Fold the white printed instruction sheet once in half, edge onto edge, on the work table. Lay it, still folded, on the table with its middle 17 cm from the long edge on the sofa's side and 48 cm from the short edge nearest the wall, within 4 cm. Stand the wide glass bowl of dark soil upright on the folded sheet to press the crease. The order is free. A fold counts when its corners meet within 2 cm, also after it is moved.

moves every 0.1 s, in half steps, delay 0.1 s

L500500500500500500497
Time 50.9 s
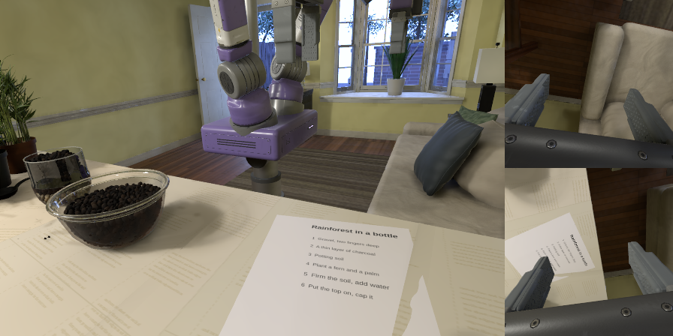C520 R520501379500600500550500587094e485437446 L599502468500600500550500587094e569439536

R500506494498504498500 L493508491496500502500
R501516486494508496495 L484518477490498505490
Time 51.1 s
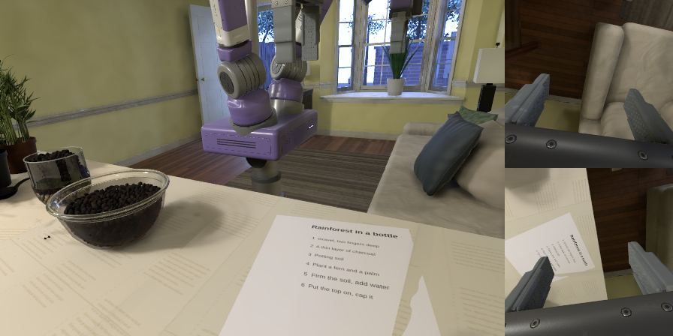C520 R520501379500600500550500587094e485437446 L599502467500600499550501587094e569439536

R500528474489514493500 L473532458483498507500
R501540464483520489496 L461546439477498512483
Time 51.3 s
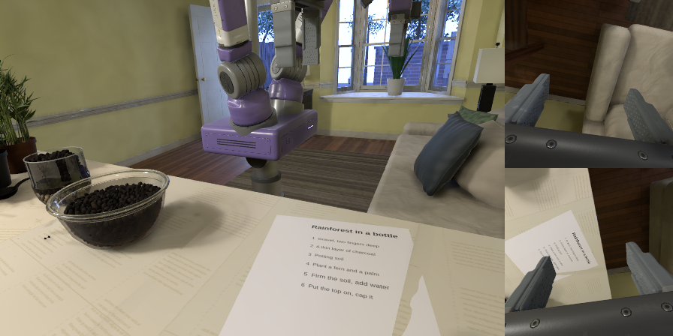C520 R520504377502600497553502585089e485437446 L597504464498600495549506587094e569439536

R501548456481524485500 L454556429473498514500
R500550454479526486496 L452558426469496514476
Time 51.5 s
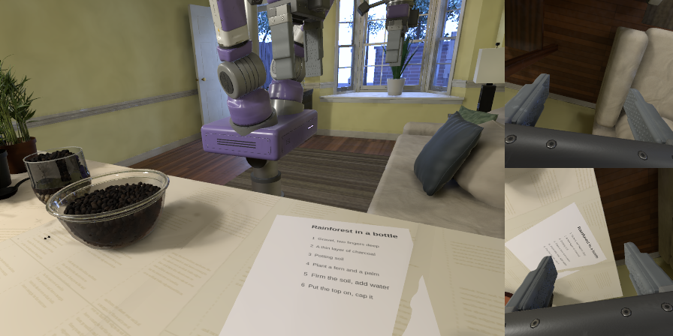C520 R520509373506599490560505580085e484437445 L592510457493599486548516586090e570440535

R502550454479526486500 L450558424467496515500
R500548454479526486496 L448558424467498515493
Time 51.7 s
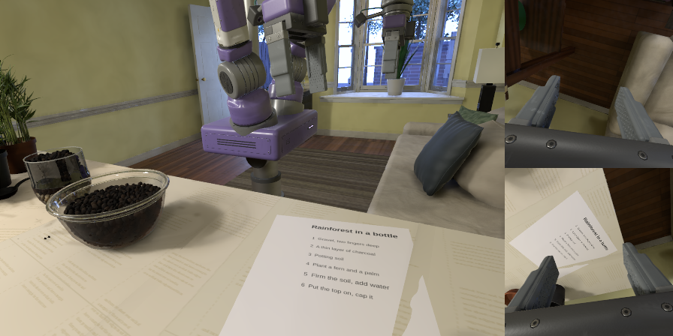C520 R520516366511597479570508571081e484438444 L585518447486595471545532584070e572442532

R500548452479528486500 L450558424467498515500
R500548452479526486496 L450556422467496517493
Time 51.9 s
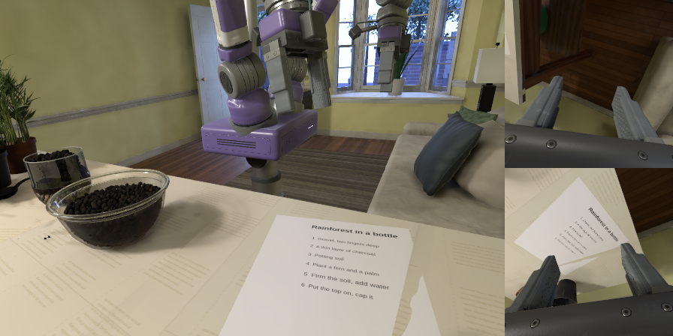C520 R520521361513595470578509562077e485439443 L580525438481590460542544579063e574444529

R498548454479526486500 L452556422467496517500
R498548454479526486497 L452556424469496514493
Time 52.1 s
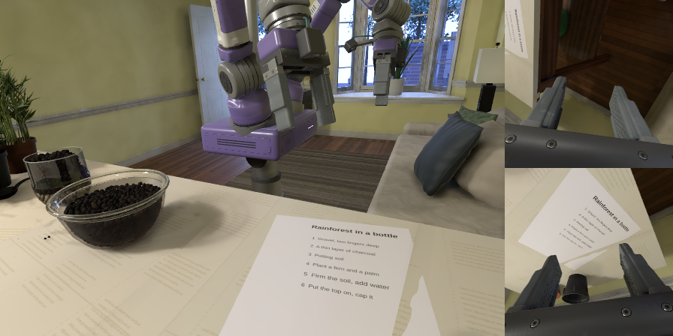C520 R520525357514592464582509556073e485439442 L576529432477585452538553576056e576446528

R500550454479526486500 L450556426469498514500
R498548452479526486496 L450554424467498515493
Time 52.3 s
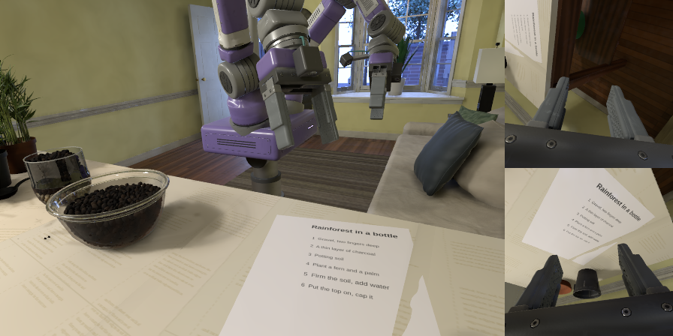C520 R519532351515587453589508544070e488441438 L569537422473576440534565568049e583454521

R498548452479528486500 L452556424467496515500
R498548454479526486496 L452556426467496515493
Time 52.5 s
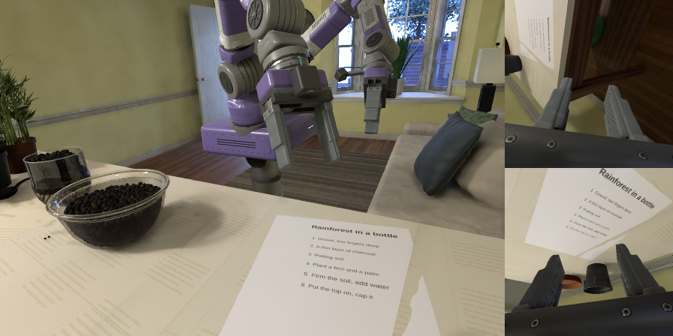C520 R519537346514582445594506534066e492443434 L563543413470566432529575560042e589464517

R500550454479526486500 L452552428467496517500
R498554452481526485500 L454548429467496517497
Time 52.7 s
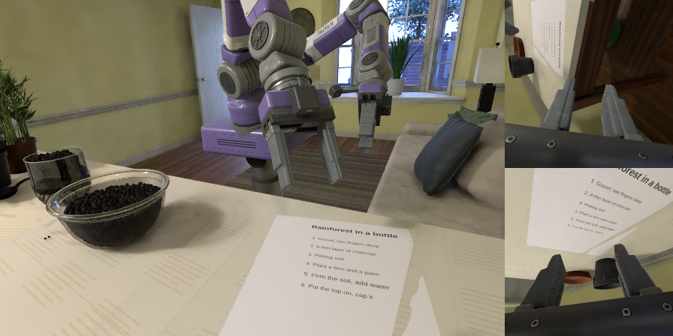C520 R519541342513578439596504527062e495445433 L559548408468559426525581553035e592470514

R500560452483520489500 L463540439473498512500
R501570456490510495500 L472530454481498508500
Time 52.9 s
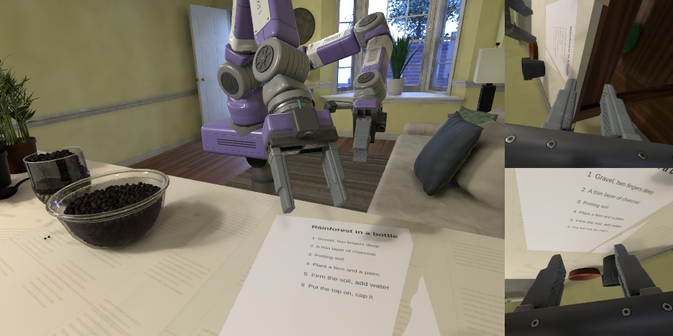C520 R519548337511573433598501517062e506449429 L554553400465548420519588544032e597486510

R501566466496504498500 L484518473486498505500
R502556476 L493508491
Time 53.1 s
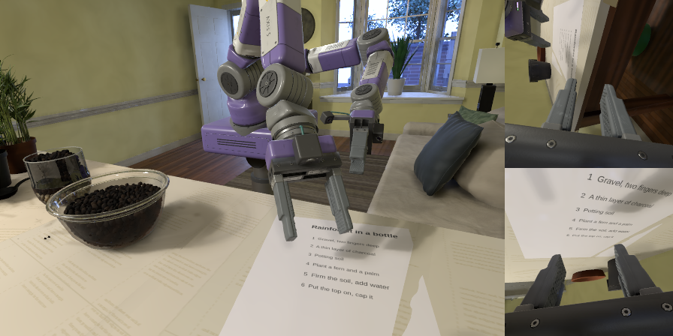C520 R519556332510571430599500515062e512456424 L552556396465542417516591539032e599497508

R503542488
R502534496
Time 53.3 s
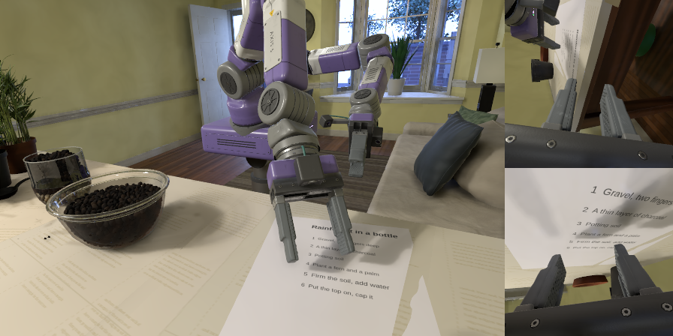C520 R519562330510571430599500514062e516463419 L551556395465541416516591537032e599501507

R498524500
R500510500
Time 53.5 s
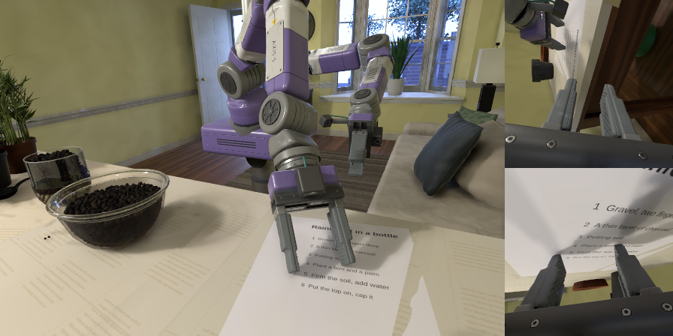C520 R519564329510571430599500514062e516464418 L551556396465541416516591537032e599501507

hold
hold
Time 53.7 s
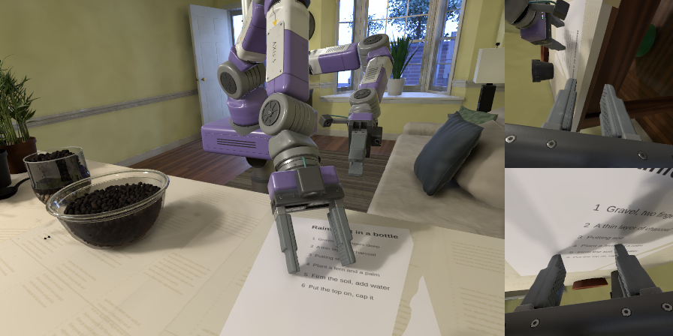C520 R519564329510570429599500514062e517465418 L551556396465541416516591537032e599501508

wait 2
L500502496
hold
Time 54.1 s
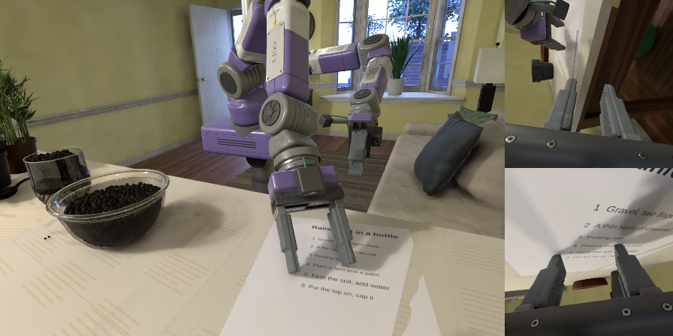C520 R519564329510570429599500514062e517465418 L551556396465541416516591537032e599501508

hold
R500510504 L500502496
R505510516502502500500 L495512484494500502500
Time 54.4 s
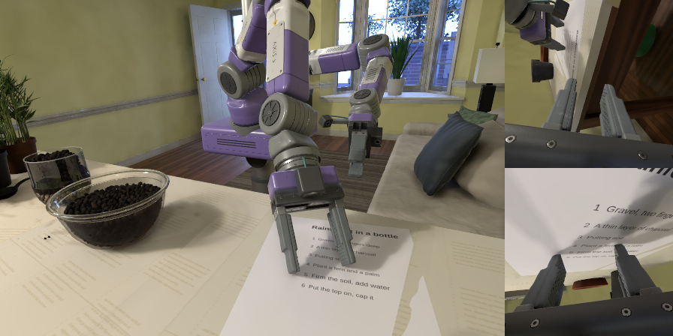C520 R519564329510570429599500514062e517465418 L551556395465541416516591537032e599501507

R510510531502504500500 L488522473486502505500
R520512551504506502500 L487530463483500507500
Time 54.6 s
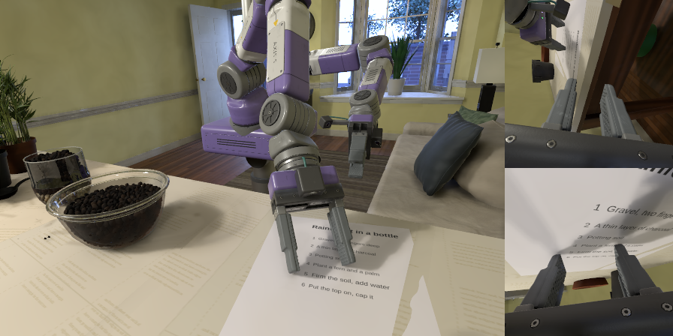C520 R520564330510570429599500514062e518465419 L550557394464539415515592536032e599504507

R525512564504506502500 L485534459481500508500
R525512568504508500500 L485532461481500508500
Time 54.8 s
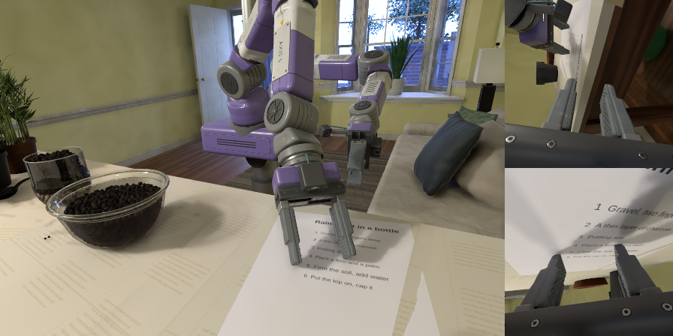C520 R522564335508570429599500512062e522463422 L549560390463532413513595530032e599516506

R523512566504508500500 L488526469485498507500
R520512557504506502500e547498538 L495516482
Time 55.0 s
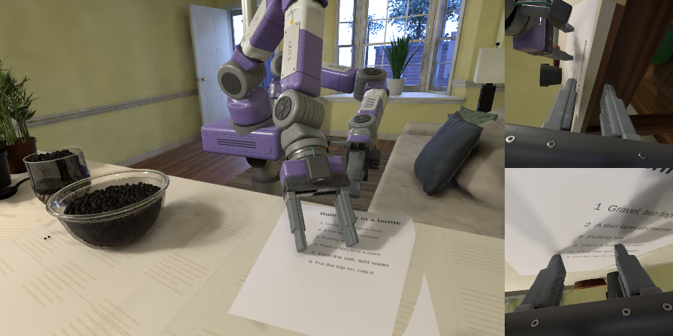C520 R524564342507570429600500509062e528462426 L547564386462525411510597523032e596529505

R515508543504504500500 L500506494496500500500
R510492525
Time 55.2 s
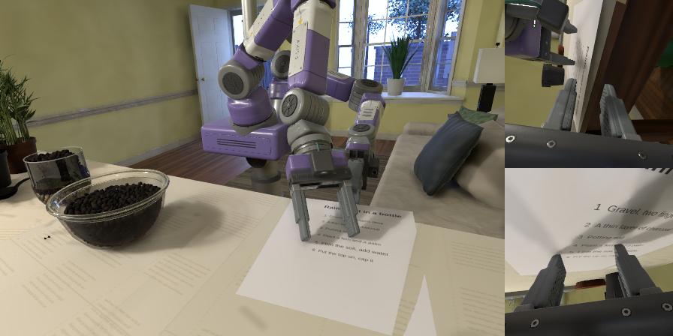C520 R527564347505570428600500507062e533461431 L546566384462521410508598520032e593535505

R503470510
R496440502502502500500
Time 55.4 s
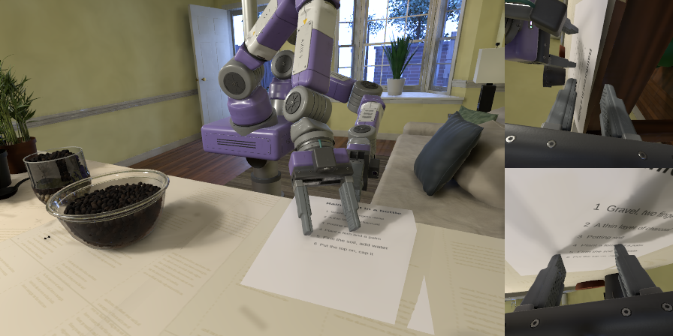C520 R528563351504570429600500506062e534460433 L546566384462521410508598519032e593536505

R488422501502502500497
R463428495506506496500
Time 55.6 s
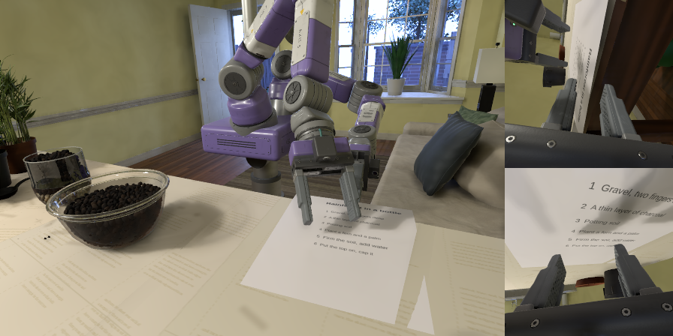C520 R527555351504571430600500505062e528452438 L546566384462521410508598519032e593536505

R435446487509510493500
R412462481513512491500
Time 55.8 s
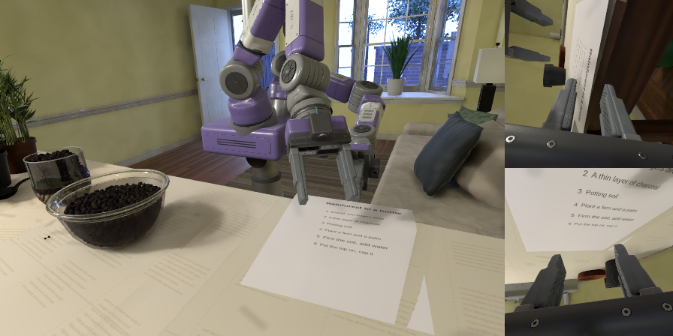C520 R522547350503573431600498502062e519446438 L546566384462520410508598519032e593536505

R404470481513514489500
R404474483513514489495
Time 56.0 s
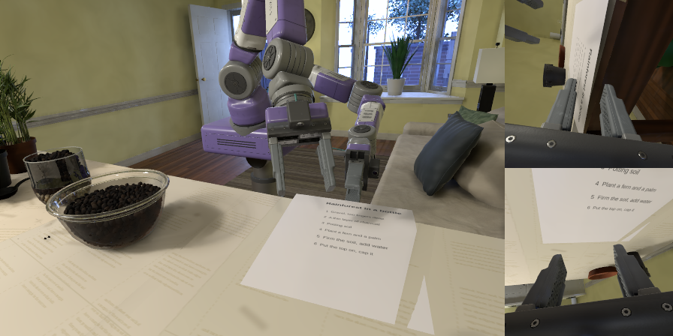C520 R512544348503576435600494497059e506443437 L546566384462521410508598519032e593536505

R410474483513514489492
R410474483513514491500
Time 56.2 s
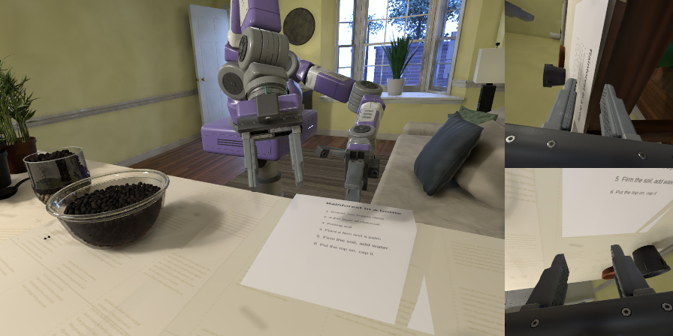C520 R502541346503579439599490492051e494442436 L546566384462521410508598519032e593536505

R408474483513514491497e438500499
R407474485513514489500
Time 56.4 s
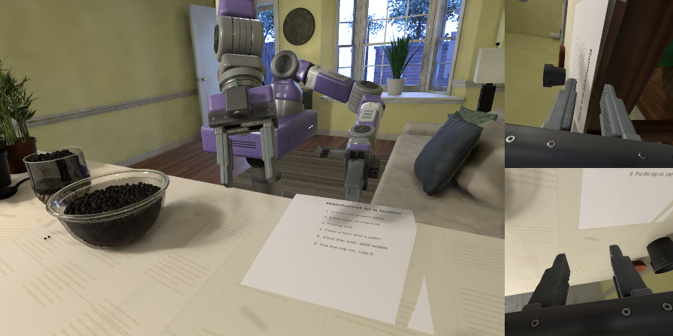C520 R492538345502582443598487486048e487442436 L546566384462521410508598519032e593536505

R407476487513514487497
R399480496515516489500
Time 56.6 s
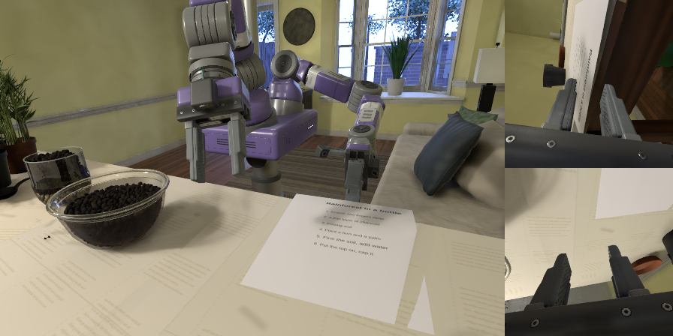C520 R485536343503584446597484481048e484443436 L546566384462521410508598519032e593536505

R398484508517518487500
R401490522519520486500
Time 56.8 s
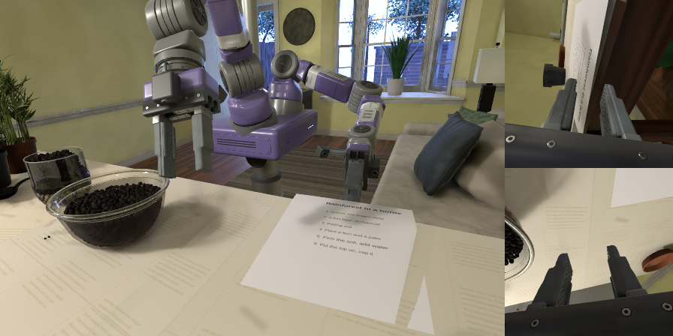C520 R474533343504587450595481475045e481443435 L546566384462521410508598519032e593536505

R403498536519520486495
R408506549519520484500
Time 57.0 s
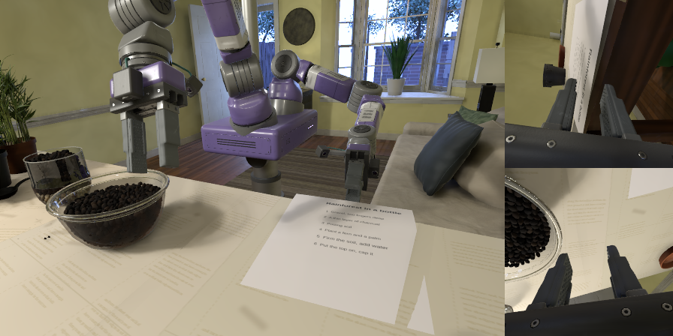C520 R460532346506590458591477464040e477445434 L546566384462521410508598519032e593536505

R415512561521520484500
R421514568521520486500
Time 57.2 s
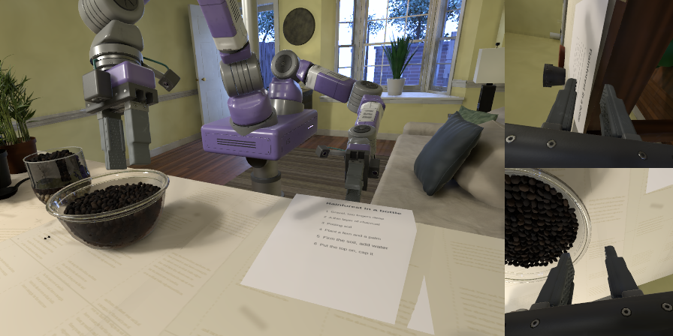C520 R450533352508593464586475456040e475446434 L546566384462521410508598519032e593536505

R423516572519520486497
R425518572519520484500
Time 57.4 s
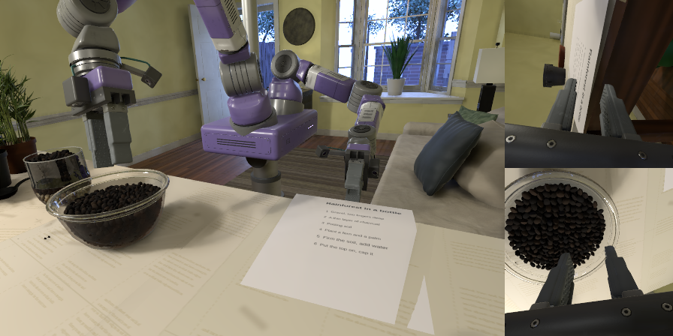C520 R444534358510594469582474449040e474446434 L546566384462521410508598519032e593536505

R427518570519520484500
R440514559515516489500
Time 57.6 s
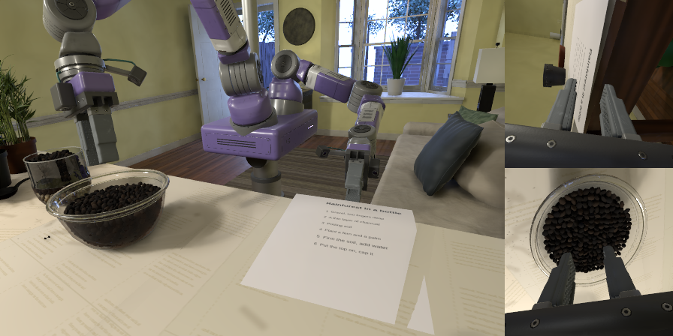C520 R434536368515596476575473439037e469449432 L546566384462521410508598519032e593536505

R455510544511512493500
R474506528508506495500
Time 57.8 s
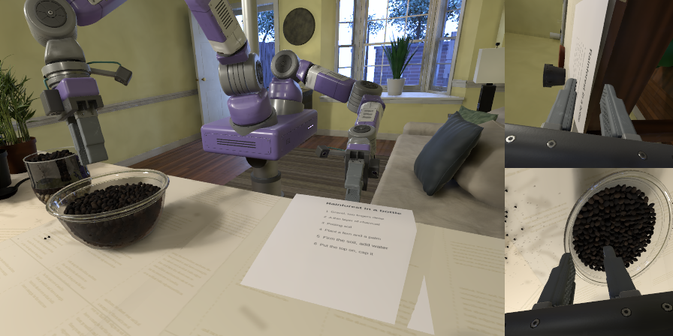C520 R428537374517596480570473434037e467450432 L546566384462521410508598519032e593536505

R491502511504502498500
hold
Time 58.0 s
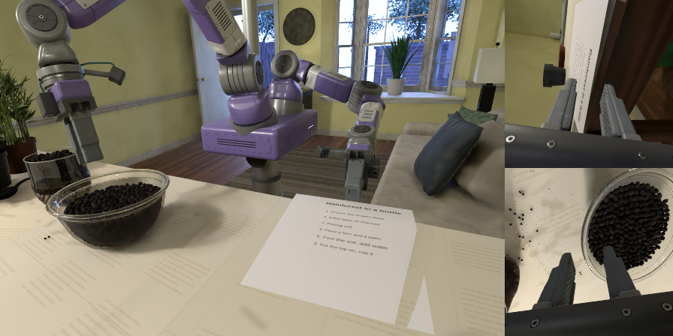C520 R426538376519596481569474432037e467451431 L546566384462521410508598519032e593536505

hold
hold
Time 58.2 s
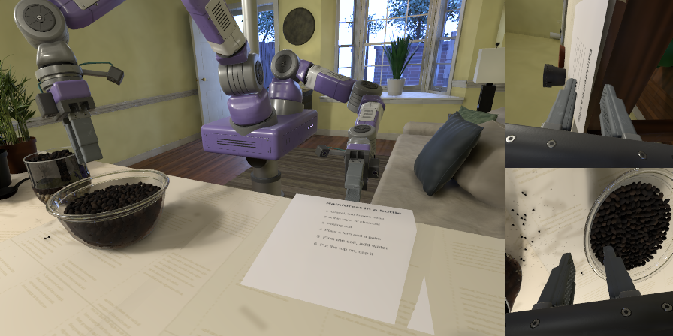C520 R426538376519597482569474432037e467451431 L546566384462521410508598519032e593536505

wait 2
L500500502
hold
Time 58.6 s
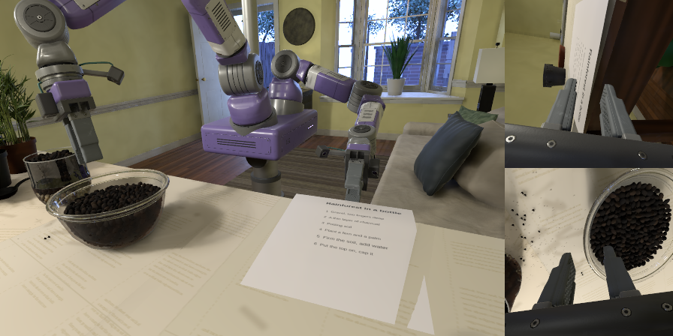C520 R426538376519597482569474432037e467451431 L546566384462521410508598519032e593536505

hold
hold
R502518498 L495500484
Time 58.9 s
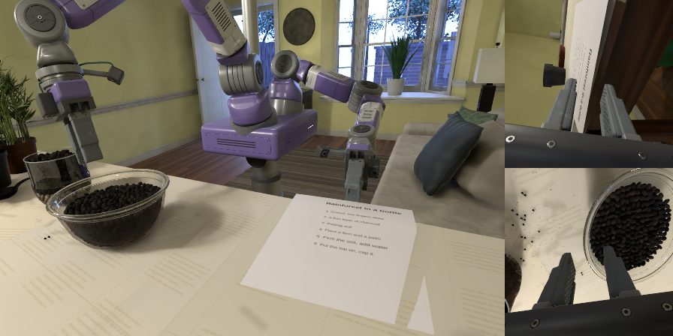C520 R426538376519597482569474432037e467451431 L546566384462521410508598519032e593536505

R504534494 L488502471
R505546492 L485504465
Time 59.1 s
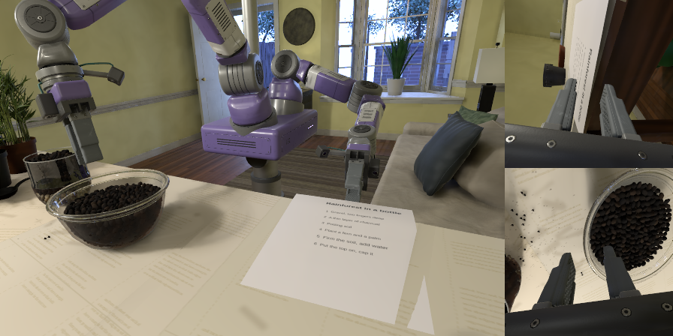C520 R426540376519597482569474432037e466452430 L545566382462521410508598519032e590536503

R507548491 L485502467
R508544493 L492500481
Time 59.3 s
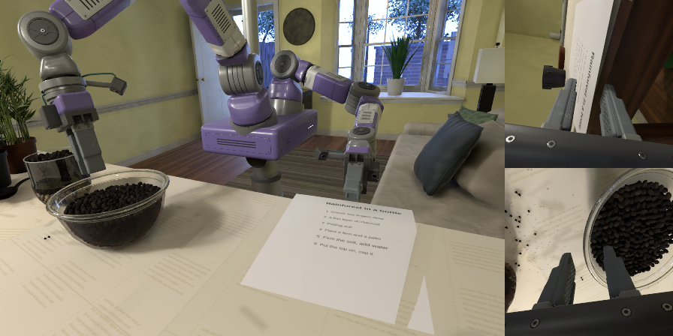C520 R427546375519597482569474432037e466454428 L544566378462521410508598519032e587536500

R506538494
R504522498
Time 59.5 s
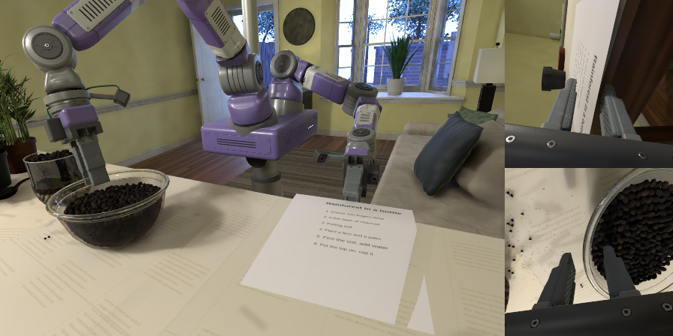C520 R427550374519597482569474432037e466456426 L543566376462521410508598519032e586536499

hold
hold
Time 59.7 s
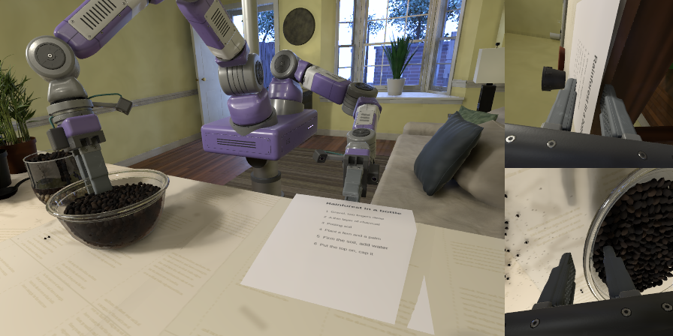C520 R428552374519597482569474432037e466456426 L543566376462521410508598519032e586536499

R500500500500500500463 L500500500500500500468
hold
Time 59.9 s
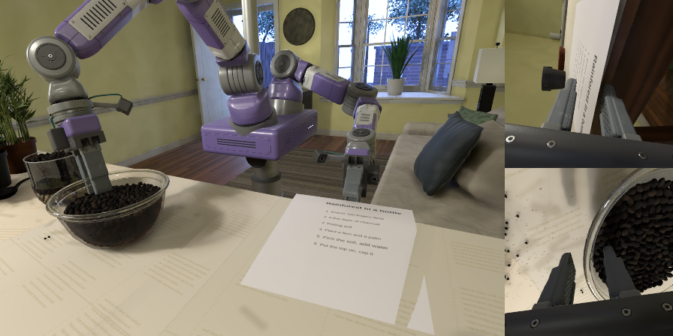C520 R428552374519597482569474432037e466456426 L543566376462521410508598519032e586536499

hold
hold
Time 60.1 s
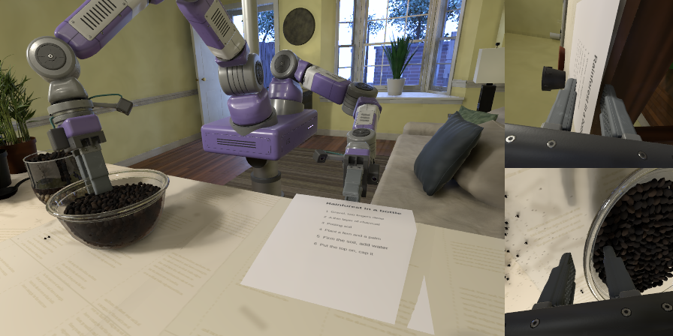C520 R428552374519597482569474432037e466456426 L543566376462521410508598519032e586536499

hold
hold
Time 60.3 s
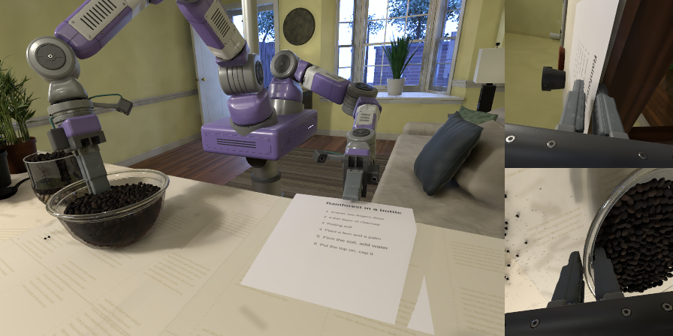C520 R428552374519597482569474432010e466456426 L543566376462521410508598519002e586536499

hold
hold
